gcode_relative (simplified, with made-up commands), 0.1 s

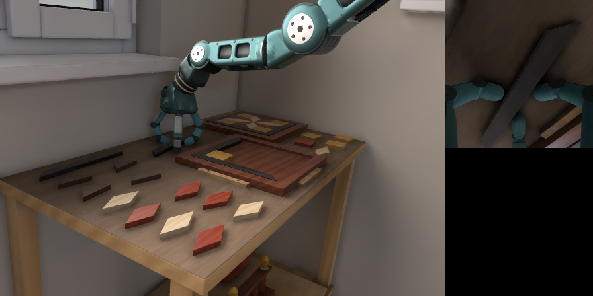R 599 229 -2, 0 -1 -100, -79 -61 1, 44, tips 0 -30 136, 26 15 136, -26 15 136. Base. Camera -275 598 308, 83 -47 -30, -47 -88 8

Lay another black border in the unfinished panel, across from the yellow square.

G91 G1 X0.0 Y0.0 Z0.0 A0.0 B0.0 C0.0 S37.8
M100 (thumb) 0.0 6.6 -1.0
M100 (index) -5.9 -3.9 -0.8
M100 (middle) 5.9 -2.9 0.0
